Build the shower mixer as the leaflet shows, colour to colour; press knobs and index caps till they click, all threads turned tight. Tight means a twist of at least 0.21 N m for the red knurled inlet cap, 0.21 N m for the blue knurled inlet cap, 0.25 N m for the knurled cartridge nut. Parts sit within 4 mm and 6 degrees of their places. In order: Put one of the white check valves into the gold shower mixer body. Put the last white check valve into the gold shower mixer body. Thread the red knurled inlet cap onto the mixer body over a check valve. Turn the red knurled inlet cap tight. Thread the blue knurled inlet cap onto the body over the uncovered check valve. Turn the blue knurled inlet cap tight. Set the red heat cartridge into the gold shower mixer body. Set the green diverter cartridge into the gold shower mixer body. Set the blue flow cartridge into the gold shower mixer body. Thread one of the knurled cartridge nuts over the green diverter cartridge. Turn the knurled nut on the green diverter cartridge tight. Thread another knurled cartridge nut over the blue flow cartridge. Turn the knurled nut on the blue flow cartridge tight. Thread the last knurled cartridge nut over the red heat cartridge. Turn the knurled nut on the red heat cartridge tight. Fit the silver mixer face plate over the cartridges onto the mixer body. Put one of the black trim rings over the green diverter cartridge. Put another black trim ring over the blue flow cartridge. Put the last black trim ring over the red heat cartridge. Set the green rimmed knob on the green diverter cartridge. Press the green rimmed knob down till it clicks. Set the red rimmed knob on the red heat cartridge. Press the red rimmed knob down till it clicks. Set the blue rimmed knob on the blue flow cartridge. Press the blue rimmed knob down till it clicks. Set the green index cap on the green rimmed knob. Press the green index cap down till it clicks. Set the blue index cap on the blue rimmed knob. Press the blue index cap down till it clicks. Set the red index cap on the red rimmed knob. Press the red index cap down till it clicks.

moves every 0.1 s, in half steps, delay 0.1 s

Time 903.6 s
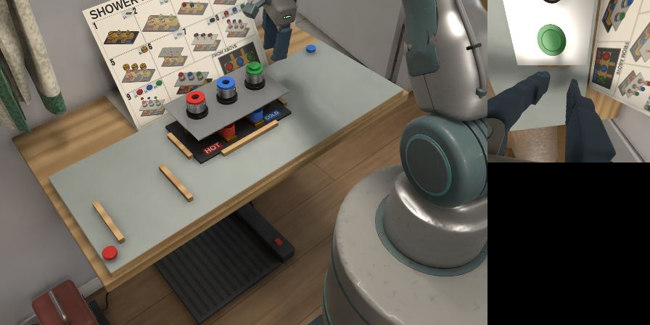C547 R512658494495599514469485594033e543532418

R563534592501546499500
R561534592501546499500
R561534592501546499500
R562534590501546499500
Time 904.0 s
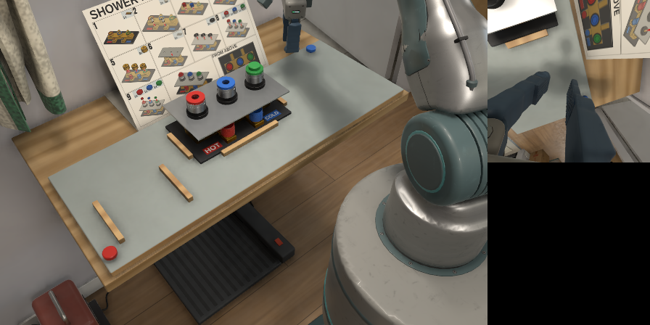C547 R523664511500599514497486599033e545541428

R562536590501546499500
R561536589501544499500
R554536579500540500500
R546536564501534499500
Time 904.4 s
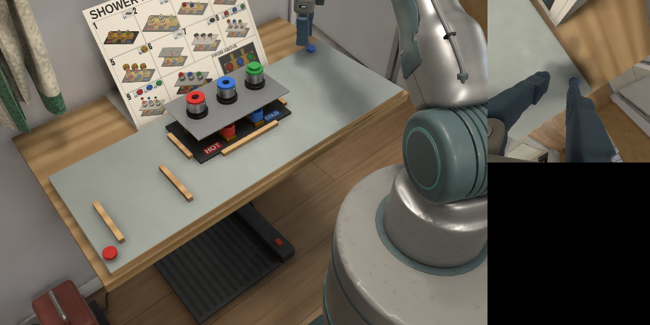C547 R535672530505599512528487595033e549556441

R528530540501522499500
R511522517
R501510501503502500500
R499504496
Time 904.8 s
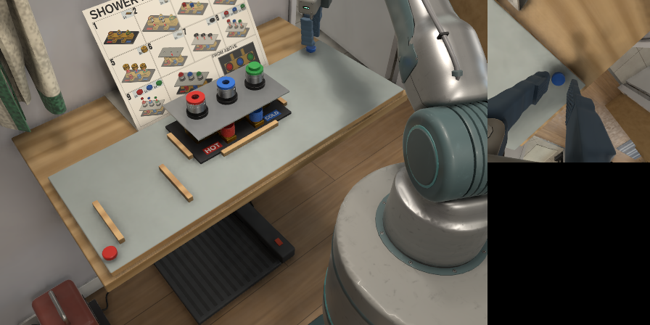C547 R540679537507599511540487591033e551568448

hold
hold
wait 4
R500508497
R503520497
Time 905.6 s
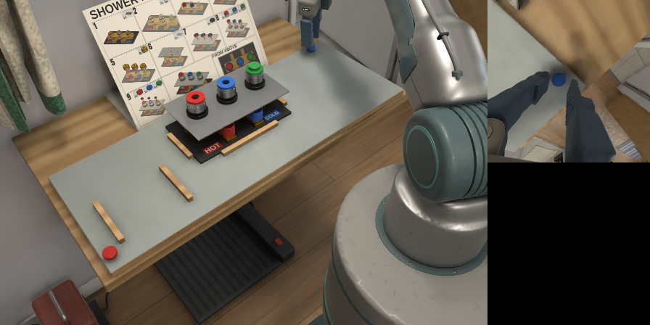C547 R540679537507599512540486590033e551568448

R503530497
R503526497
R500520494
R499510493
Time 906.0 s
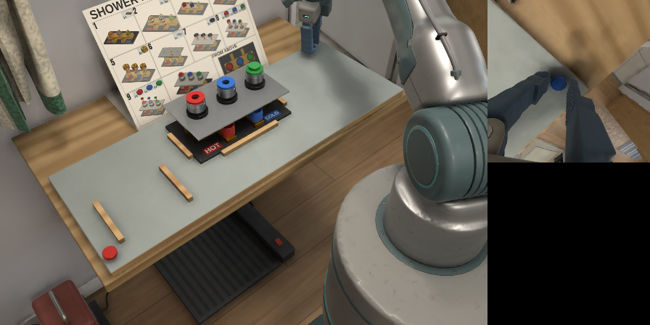C547 R540685537507599512540486590033e551571449

R497502494
hold
hold
R500496497500500500483
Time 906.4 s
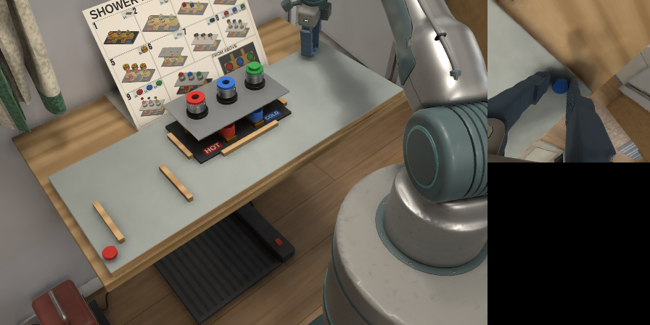C547 R540686537507599512540486590033e551572449

hold
hold
hold
hold
hold
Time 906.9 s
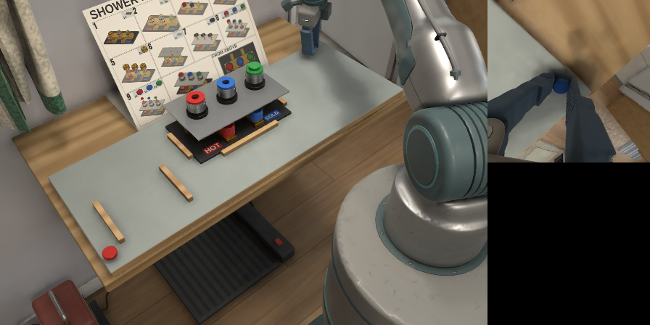C547 R540686537507599512540486590026e551572449

hold
hold
R497482494500498500500
R490464487500496500500
R471448464501486499500
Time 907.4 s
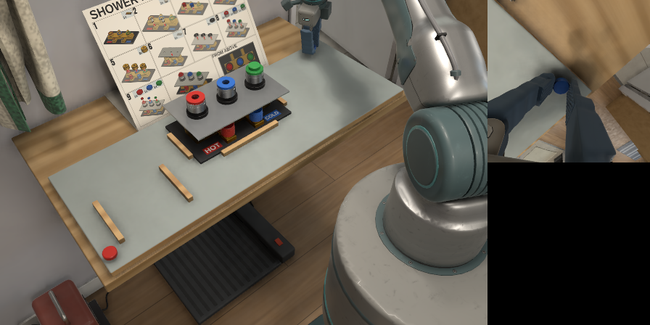C547 R540685536506599512540486591025e551571449

R450444440501474499500
R434444422500466500500
R431448417500464500500
R429450415500464500500
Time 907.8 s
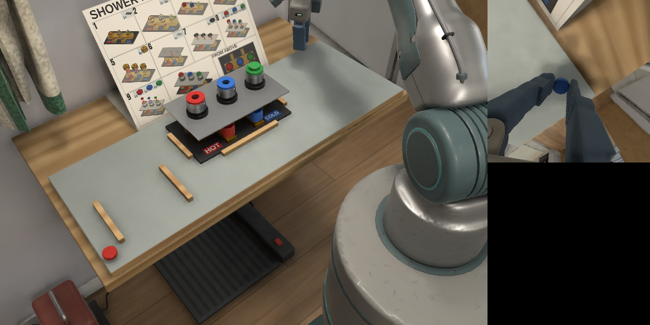C547 R528673522504599515519485597025e546553438

R429450415500464500500
R429450415499466501500
R431452414499464501500
R429450412499464501500
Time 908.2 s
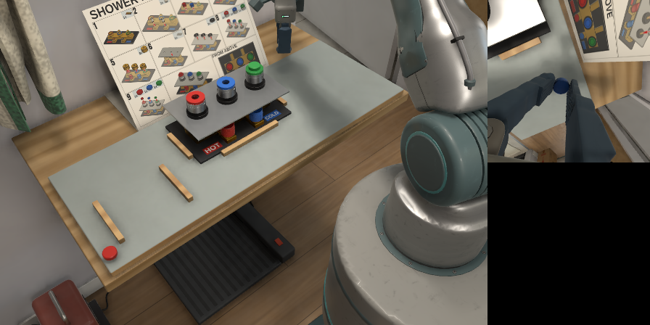C547 R516665507501599516498484599025e542543429

R428450414500464500500
R428450414500464500500
R431452414499464501500
R431450414499464501500
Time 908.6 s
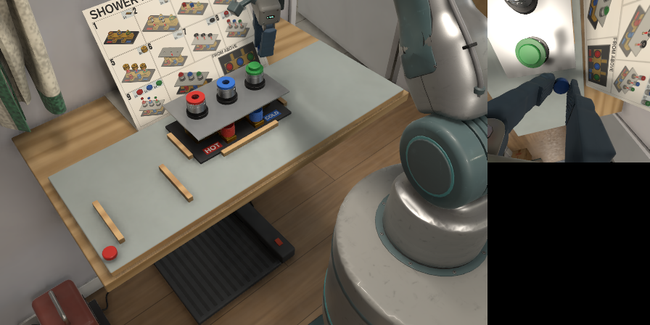C547 R502655490497599516472484595025e538532416

R431452414499464501500
R429458412500464500500
R431470414499466501500
R442496428499470501500
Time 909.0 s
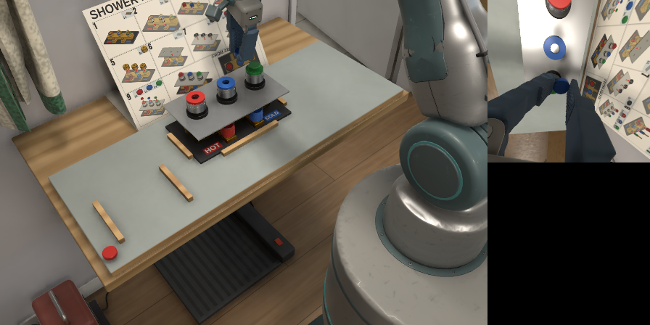C547 R486646470492599515447483583025e536523400

R457522447499478501500
R478532471499488501500
R492526489
R500514497
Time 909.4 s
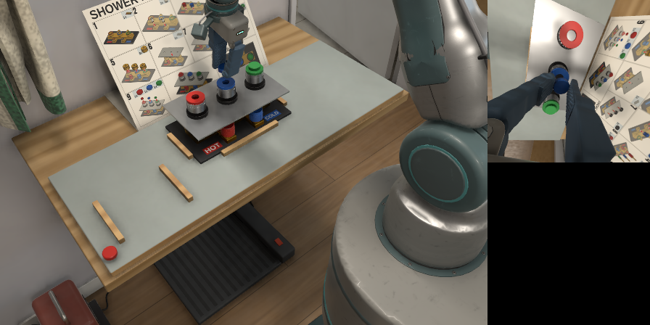C547 R480651463490599513439484577025e532524399

hold
hold
R503498500
hold
hold
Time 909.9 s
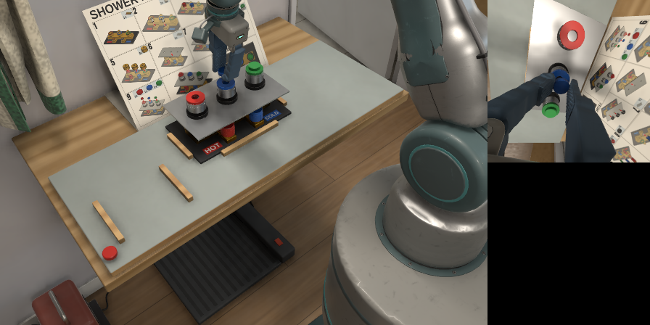C547 R480652463490599513439484577025e532525400

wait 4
R504498499
hold
hold
hold
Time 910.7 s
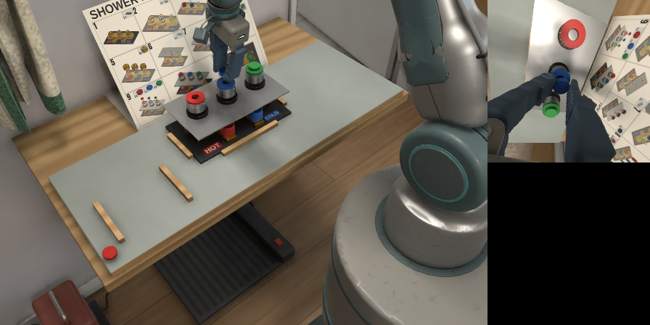C547 R480652463490599513439484577025e532525400

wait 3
R500508500
R500518500
R500522500
R501518499
R501514499
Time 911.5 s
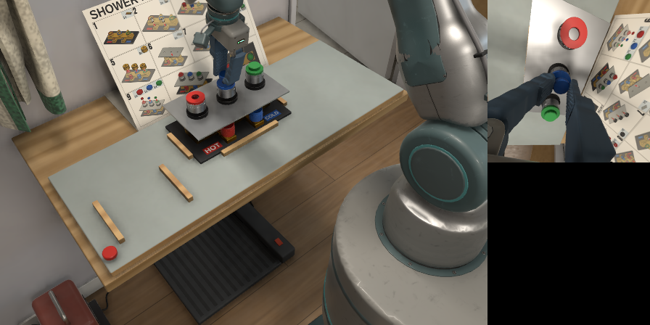C547 R480655464490599513439484577025e531526402

R501510499
R501506499
hold
hold
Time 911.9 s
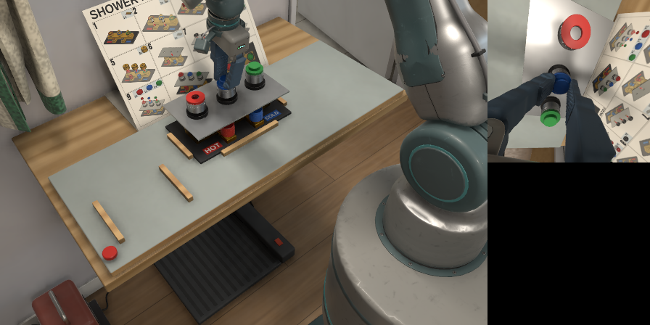C547 R480658463490599513439484577025e530527403

R501500499500500500510
R501500499500500500508
hold
hold
hold
